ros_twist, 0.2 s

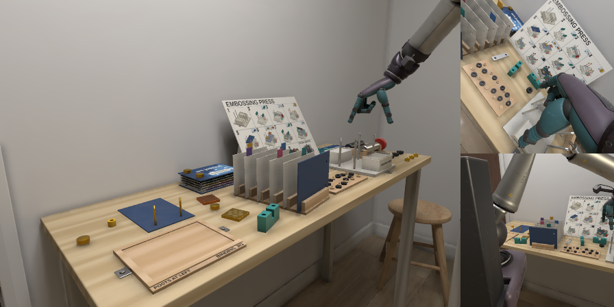R 312 -472 193, 0 0 -100, 100 0 0, 72, tips 15 -12 123, 15 105 124, 6 44 76, -10 40 72, -22 39 66. Base. Camera 311 583 298, 42 -88 -21, -90 -43 -3

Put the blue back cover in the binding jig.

twist: {linear: {x: 0.004, y: 0.003, z: 0.000}, angular: {x: 0.00, y: 0.00, z: 0.00}}
gripper: {position: 0.071}
thumb: {thumb_x: 0.000, thumb_y: 0.000, thumb_z: 0.000}
index: {index_x: 0.000, index_y: 0.000, index_z: 0.000}
middle: {middle_x: 0.000, middle_y: 0.000, middle_z: 0.000}
ring: {ring_x: 0.002, ring_y: 0.000, ring_z: -0.011}
little: {little_x: 0.002, little_y: -0.002, little_z: -0.011}
cmd_vel: {linear: {x: 0.000, y: 0.000}, angular: {z: 0.00}}
